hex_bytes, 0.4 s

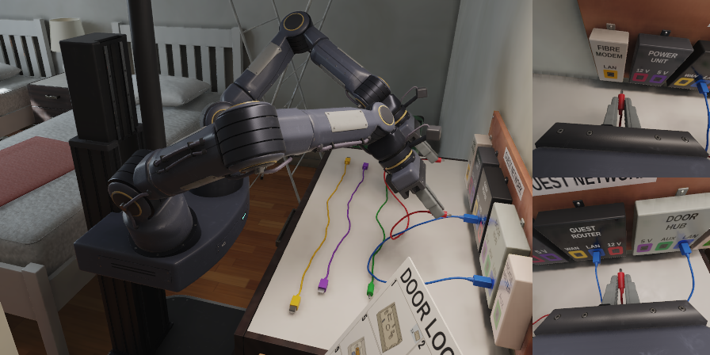R 347 463 786, 63 75 -21, -31 0 -95, 11. L 422 459 1046, 71 67 -21, -28 0 -96, 11. Base. Camera 610, 0 44 90, 100 0 0

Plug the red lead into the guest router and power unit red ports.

7F679D99A80E8017EDFFF7BF9FD9B47ED81281BFEE800800800
